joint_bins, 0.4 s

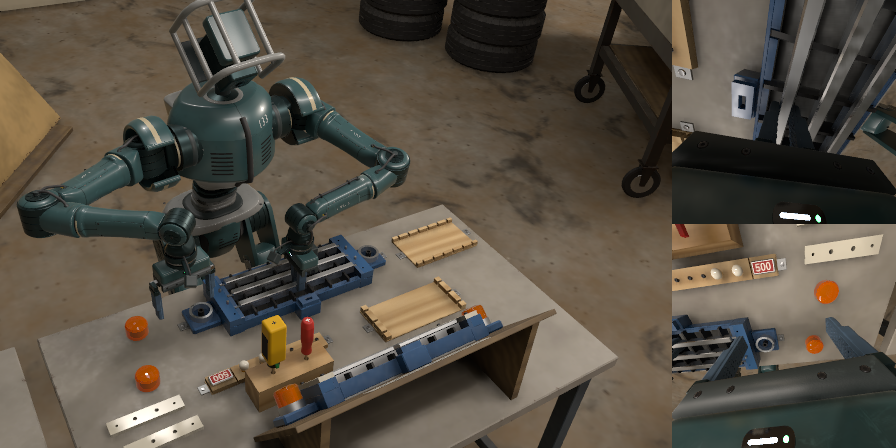R joints 100 70 -91 114 -83 95 -135, 401 -316 202, 0 1 -100, 0 -100 -1, 110. L joints 81 19 -97 109 78 -84 -5, 362 16 59, 1 0 -100, -99 10 -1, 15. Torso joints 440. Base. Camera 1432 -777 1296, -60 51 -61, 60 80 7

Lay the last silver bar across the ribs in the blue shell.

128 128 128 126 128 128 130 255 129 126 128 127 129 125 129 1 128 128 128 128
